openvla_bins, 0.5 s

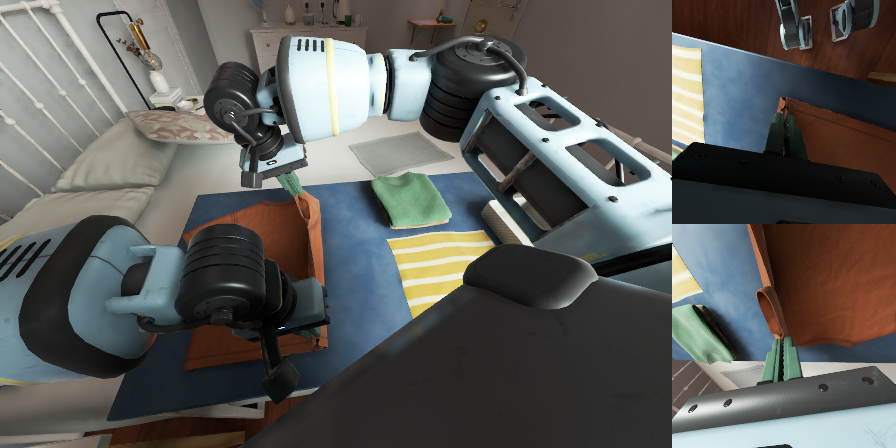R -88 -75 490, 25 49 83, -96 26 14, 3. L -39 171 363, 30 60 74, -94 30 15, 4. Base. Head -31 49. Camera 1233, 0 -66 -75

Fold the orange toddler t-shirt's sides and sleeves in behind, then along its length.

79 148 141 128 143 115 5 111 133 132 129 144 114 0 128 128 128 128 128
